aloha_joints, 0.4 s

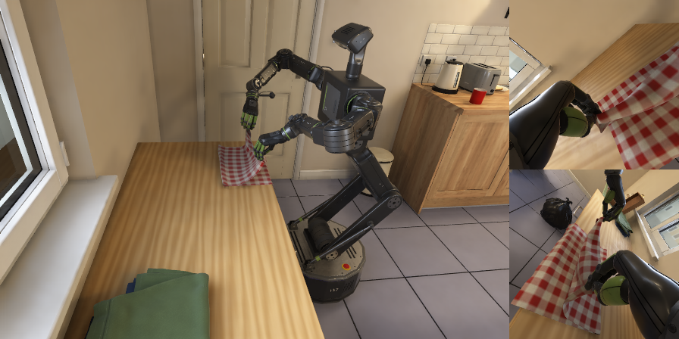R joints 112 61 -126 113 -51 32 116, 432 -167 928, 19 13 -97, 8 99 15, 0, tips 14 57 117, 22 46 122, 3 59 127, -13 49 122, -28 52 109. L joints 94 51 -111 139 25 -76 97, 430 138 929, 26 -4 -96, -96 10 -26, 0, tips 12 -53 119, 21 -54 125, 4 -59 126, -12 -50 122, -28 -52 109. Torso joints 393. Base. Camera 690 1320 1574, -17 -85 -51, -99 16 5
[1.647, 0.892, -1.929, 2.430, 0.430, -1.329, 1.687, 0.00, 0.012, -0.053, 0.119, 0.021, -0.054, 0.125, 0.004, -0.059, 0.126, -0.012, -0.050, 0.122, -0.028, -0.052, 0.109, 1.950, 1.067, -2.202, 1.973, -0.882, 0.561, 2.016, 0.00, 0.014, 0.057, 0.117, 0.022, 0.046, 0.122, 0.003, 0.059, 0.127, -0.013, 0.049, 0.122, -0.028, 0.052, 0.109, 0.393, 0.000, 0.000, 0.000]

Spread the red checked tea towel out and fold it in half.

[1.507, 0.880, -1.995, 2.469, 0.232, -1.390, 1.764, 0.00, 0.020, -0.076, 0.104, 0.019, -0.034, 0.115, 0.004, -0.046, 0.120, -0.012, -0.051, 0.122, -0.027, -0.052, 0.109, 1.848, 1.111, -2.222, 2.043, -1.001, 0.465, 2.031, 0.00, 0.020, 0.076, 0.104, 0.019, 0.035, 0.116, 0.005, 0.043, 0.118, -0.013, 0.050, 0.122, -0.028, 0.052, 0.109, 0.393, 0.000, 0.000, 0.000]
